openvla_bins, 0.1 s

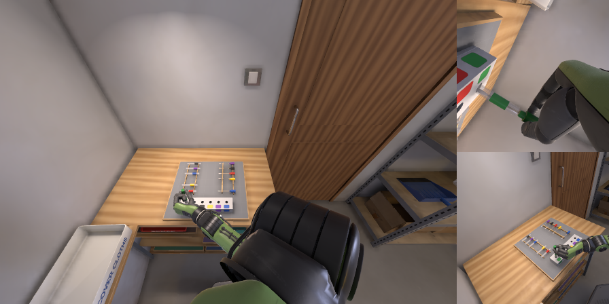R -207 190 701, -25 -59 77, -97 17 -19, 4, tips 15 33 124, 16 60 125, 7 44 72, -10 40 64. Base. Head -51 44. Camera 759, 0 -72 -69

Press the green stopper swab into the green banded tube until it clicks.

128 128 128 128 128 128 0 129 128 129 128 128 128 128 128 128 128 128 128 128 128 128 128 128
